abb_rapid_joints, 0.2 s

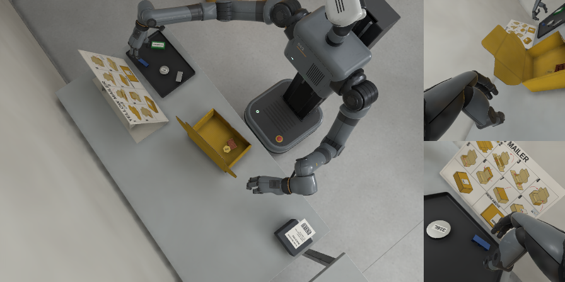R joints 29 55 4 59 67 -70 -35, 614 -593 87, 1 -1 -100, 97 25 1, 54, tips 17 11 124, 27 82 125, 6 82 124, -13 40 66. L joints 15 20 13 122 49 -86 -31, 576 269 194, 35 -9 -93, -68 66 -32, 40, tips 17 -19 123, 26 -75 125, 6 -75 125, -13 -40 67. Torso joints 614. Base. Camera 792 248 1511, -13 -18 -97, -81 58 0
T_ROB_R: MoveAbsJ [29.1,54.8,4.0,59.0,66.7,-69.7,-35.2], vmax, fine, tool0;
T_ROB_R: g_MoveTo 54.3;
T_ROB_R: Set_thumb [16.6,11.3,123.6];
T_ROB_R: Set_index [26.8,82.2,124.9];
T_ROB_R: Set_middle [5.6,82.1,124.3];
T_ROB_R: Set_ring [-13.1,40.3,66.3];
T_ROB_L: MoveAbsJ [15.0,20.4,13.0,121.7,48.9,-85.9,-30.8], vmax, fine, tool0;
T_ROB_L: g_MoveTo 40.1;
T_ROB_L: Set_thumb [17.0,-18.6,123.5];
T_ROB_L: Set_index [26.1,-75.4,124.6];
T_ROB_L: Set_middle [5.6,-75.0,124.7];
T_ROB_L: Set_ring [-13.1,-39.7,66.7];
Set_torso [613.9];
Set_base [0.0,0.0,0.0];

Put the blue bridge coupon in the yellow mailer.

T_ROB_R: MoveAbsJ [29.6,54.7,3.8,58.2,66.7,-69.6,-35.6], vmax, fine, tool0;
T_ROB_R: Set_thumb [16.6,10.9,123.6];
T_ROB_R: Set_index [27.2,82.1,125.0];
T_ROB_R: Set_middle [5.6,82.2,124.3];
T_ROB_R: Set_ring [-13.2,40.3,66.4];
T_ROB_L: g_MoveTo 40.5;
T_ROB_L: Set_thumb [17.0,-18.1,123.6];
T_ROB_L: Set_index [26.0,-75.4,124.6];
T_ROB_L: Set_middle [5.6,-75.2,123.9];
T_ROB_L: Set_ring [-13.2,-39.7,66.8];
